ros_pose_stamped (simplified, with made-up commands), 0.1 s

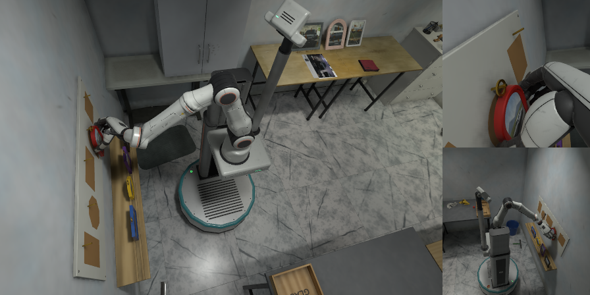R -99 -671 386, -3 -76 -65, -100 4 0, 103, tips 21 5 177, 29 129 178, 5 130 178, -17 124 173, -40 126 155. Base. Camera 642 -406 1419, -46 25 -85, 29 95 12
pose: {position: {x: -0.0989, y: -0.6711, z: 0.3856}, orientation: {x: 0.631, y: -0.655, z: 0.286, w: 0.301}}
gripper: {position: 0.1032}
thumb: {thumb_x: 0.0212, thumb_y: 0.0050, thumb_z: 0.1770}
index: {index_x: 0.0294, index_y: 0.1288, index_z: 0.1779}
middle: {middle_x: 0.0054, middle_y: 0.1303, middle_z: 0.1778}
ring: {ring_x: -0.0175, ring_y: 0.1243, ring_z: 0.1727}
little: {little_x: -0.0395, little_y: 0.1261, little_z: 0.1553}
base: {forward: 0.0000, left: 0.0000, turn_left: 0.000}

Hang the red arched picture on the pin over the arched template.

pose: {position: {x: -0.0983, y: -0.6737, z: 0.3799}, orientation: {x: 0.631, y: -0.655, z: 0.287, w: 0.301}}
gripper: {position: 0.0880}
thumb: {thumb_x: 0.0222, thumb_y: 0.0371, thumb_z: 0.1750}
index: {index_x: 0.0288, index_y: 0.1088, index_z: 0.1779}
middle: {middle_x: 0.0057, middle_y: 0.1194, middle_z: 0.1769}
ring: {ring_x: -0.0175, ring_y: 0.1241, ring_z: 0.1727}
little: {little_x: -0.0395, little_y: 0.1266, little_z: 0.1550}
base: {forward: 0.0000, left: -0.0001, turn_left: 0.000}
